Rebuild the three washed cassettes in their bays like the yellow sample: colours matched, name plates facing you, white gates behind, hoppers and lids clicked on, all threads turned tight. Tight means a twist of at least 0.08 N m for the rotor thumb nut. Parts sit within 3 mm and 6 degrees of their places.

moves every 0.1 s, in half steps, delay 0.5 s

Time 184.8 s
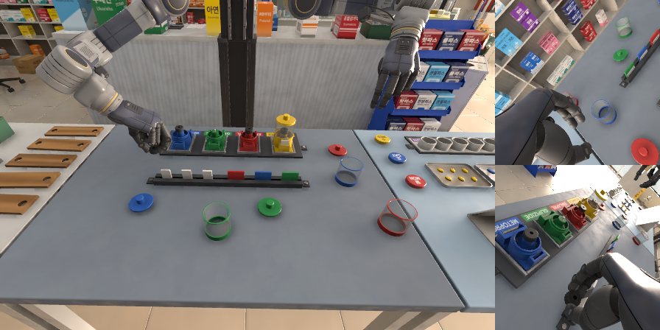C540 R443589379499600500594501534017t515531624i524562626m506563625r490543556l478542551e385547432 L583561390500600500535500594029t515475625i523431626m506431625r490460566l479461560e617520488

R570500566502438500500t502512497e554470446
R556508554502450500500t502513496i499492497e552482458
R536518534500468498500t502514496m500495498
R516518518500484498500t502515496i499491497
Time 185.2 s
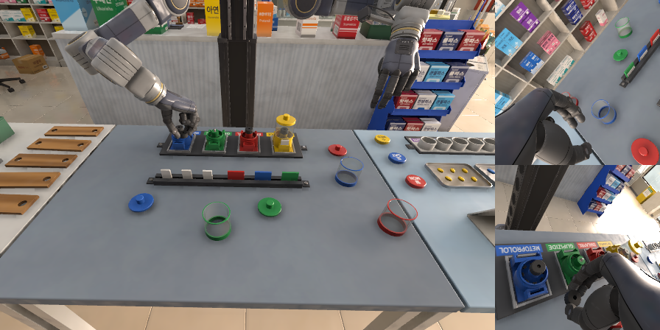C540 R460587394499600500565500576017t515530624i524562626m506563625r490543556l478542551e394545422 L584561390500600500535500594029t515475625i523431626m506431625r490460566l479461560e617520488

R504510508t502517495i498490497m499494498
Rm499493498
hold
R498498502500500500500
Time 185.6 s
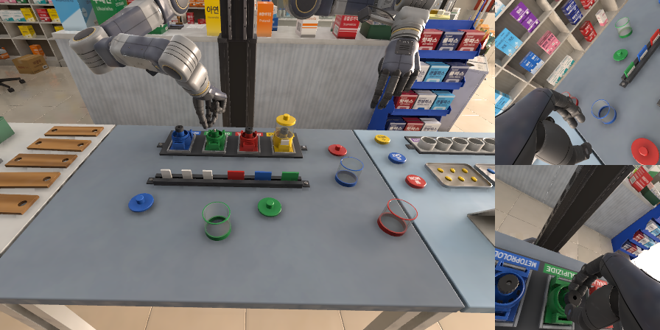C540 R474588406499600500528500596017t515530624i524562626m506563625r490543556l478542551e404542414 L584561390499600500535500594029t515475625i523431626m506431625r490460566l479461560e617520488

Rt502515496i499490497m500494498
R500500500t502514496i499491497m500495498
R500502498t502513496
R500506500t502512497i498492498m500496498
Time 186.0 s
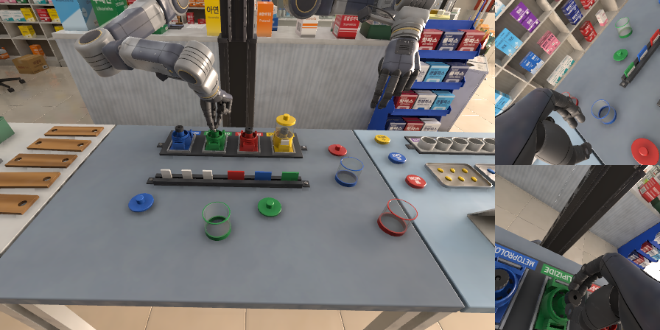C540 R475590407500600500524500597017t515531624i524562626m506563625r490543556l478542551e405543414 L583561390500600500535500594029t515475625i523431626m506431625r490460566l479461560e617520488

R498508502t502511497i498493498
R498508502
R498506502t501510497m501497499
R498504502
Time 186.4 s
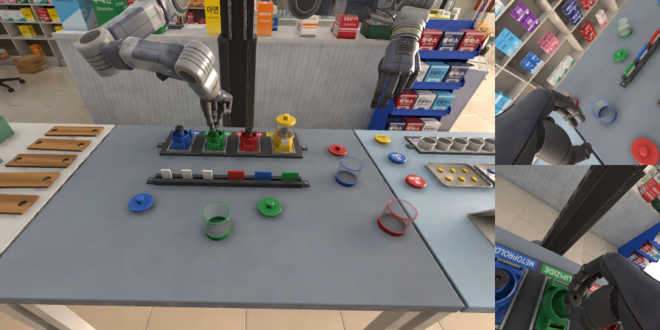C540 R475590407499600500524500597017t515531624i524562626m506563625r490543556l478542551e406543413 L584561390500600500535500594029t515475625i523431626m506431625r490460566l479461560e617520488

R498502502
Rt501513497m500496499
Rt501514496i499491497m500495498
Rt502515496
